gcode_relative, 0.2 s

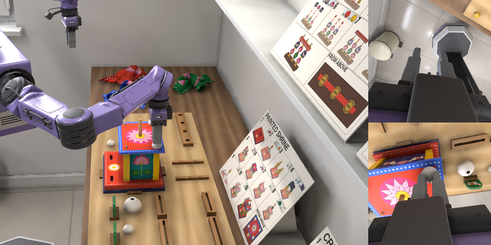R 437 -415 206, 1 0 -100, -42 -91 0, 14. L 430 289 300, 1 0 -100, -17 -99 0, 32. Base. Camera -253 -1517 1012, 51 70 -50, 83 -56 6

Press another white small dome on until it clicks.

T1 G91 G1 X0.1 Y-0.1 Z-2.0 A0.0 B-0.2 C0.0 S12.0
